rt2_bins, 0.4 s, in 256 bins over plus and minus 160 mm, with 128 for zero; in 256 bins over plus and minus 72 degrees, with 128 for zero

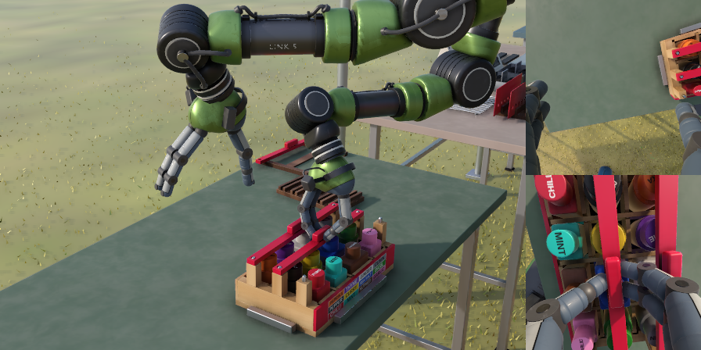R 506 -63 901, 15 4 -99, 68 -73 7, 8, tips 0 -12 144, 12 13 146, -12 12 145. L 735 89 1092, 17 -2 -99, -92 -36 -15, 126, tips 0 75 145, 12 -74 147, -12 -74 147. Base. Camera 829 1110 1529, -16 -91 -39, -98 18 -1

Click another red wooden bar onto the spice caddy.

0 128 128 135 128 128 128 255 128 128 128 128 128 128 128 128 128 129 128 128 128 128 128 0 128 128 128 128 128 128 128 128 128 128 128 128
